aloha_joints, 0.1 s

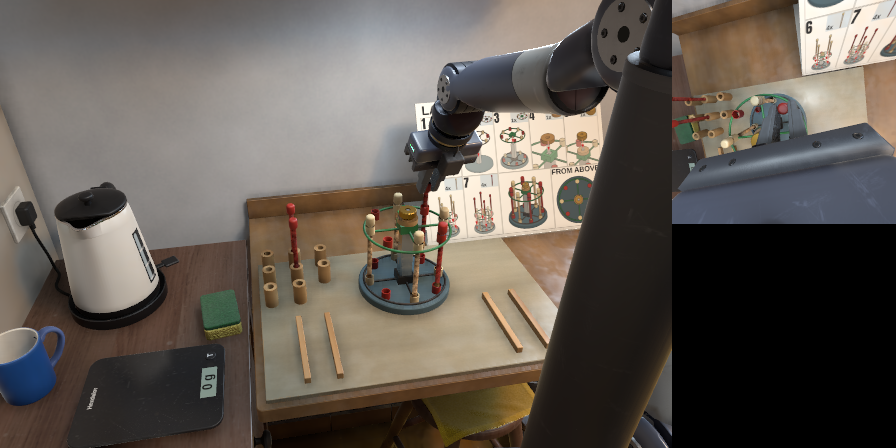R joints -23 27 81 1 47 -1, 558 219 197, 38 18 -91, 41 -91 0, 14. Torso joints 472. Base. Camera -265 261 623, 84 13 -53, 14 -99 -2
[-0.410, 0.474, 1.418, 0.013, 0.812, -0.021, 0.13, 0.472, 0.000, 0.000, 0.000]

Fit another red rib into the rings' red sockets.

[-0.411, 0.499, 1.453, 0.013, 0.751, -0.020, 0.00, 0.472, 0.000, 0.000, 0.000]
